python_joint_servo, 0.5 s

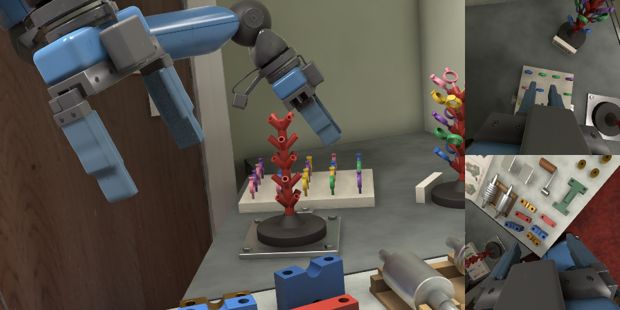R joints -2 -8 130 0 -102 31, 433 -205 213, 34 1 -94, -46 -87 -18, 94. L joints 17 14 79 13 -64 -26, 620 331 97, 52 -6 -85, -12 -99 -1, 27. Torso joints 788. Base. Camera 548 -781 350, -8 97 -24, 99 5 -11
right.servo_j([-0.027, -0.139, 2.262, 0.005, -1.773, 0.549])
right.gripper.move(0.094)
left.servo_j([0.291, 0.246, 1.376, 0.226, -1.120, -0.462])
left.gripper.move(0.027)
torso.move(0.788)
base.move(0.000, 0.000, 0.000)

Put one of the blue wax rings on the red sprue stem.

right.servo_j([-0.027, -0.138, 2.261, 0.005, -1.773, 0.548])
left.servo_j([0.293, 0.260, 1.318, 0.243, -1.074, -0.473])
